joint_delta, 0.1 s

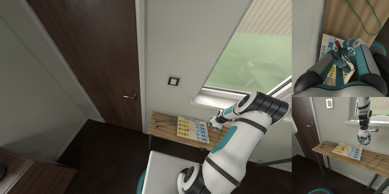R joints 29 52 98 -11 18 -161, 578 -300 151, 17 -16 -97, -77 59 -23, 15, tips 0 28 100, 23 -8 147, 8 4 144, -9 3 144, -24 -8 147. Torso joints 871. Base. Camera 20 206 1016, 65 17 -74, 25 -97 0

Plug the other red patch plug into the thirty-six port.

R496504472577567515485t500500500i500500500m491499497r508499497l500500500
